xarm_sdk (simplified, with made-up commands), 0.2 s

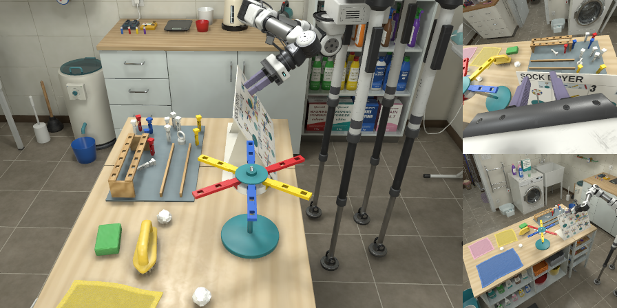R 600 446 1181, 82 16 -55, 18 -98 -1, 40. Base. Camera 726 1626 1741, -4 -82 -57, -100 6 -1
arm.set_servo_cartesian([600.1, 446.1, 1180.6, -179.1, -56.3, 9.6])
arm.set_gripper_position(311)
base.move(0.0, 0.0, 0.0)

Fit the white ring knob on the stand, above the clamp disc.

arm.set_servo_cartesian([599.9, 447.0, 1180.2, -179.2, -56.3, 9.7])
base.move(1.3, -20.4, 0.0)
